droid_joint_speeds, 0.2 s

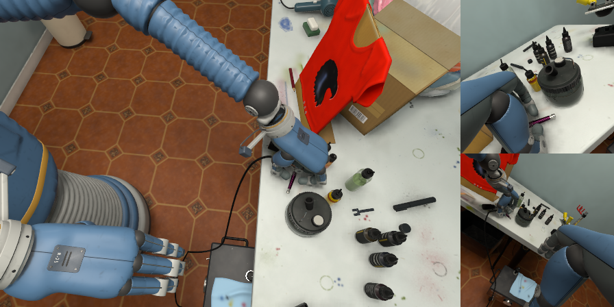R joints 157 -15 16 127 40 10 -19, 591 -101 179, 0 0 -100, 100 0 0, 154, tips 26 -17 196, 37 167 199, 7 168 200, -22 168 194. L joints 92 16 57 48 -72 -31 22, 957 163 4, -3 -12 -99, -98 19 0, 9, tips 30 -50 176, 32 -100 179, 11 -70 120, -19 -65 107. Torso joints 175. Camera 817 -108 748, -8 41 -91, 99 12 -3

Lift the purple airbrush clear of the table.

[0.00, 0.00, 0.00, 0.00, 0.00, 0.00, 0.00, 0.00, 0.000, 0.000, 0.000, 0.000, 0.000, 0.000, 0.000, 0.000, 0.000, 0.000, 0.000, 0.000, -0.02, -0.01, 0.00, -0.02, 0.01, 0.01, -0.02, 0.94, 0.000, 0.000, 0.000, 0.000, 0.000, 0.000, 0.000, 0.000, 0.000, 0.000, 0.000, 0.000, 0.000]
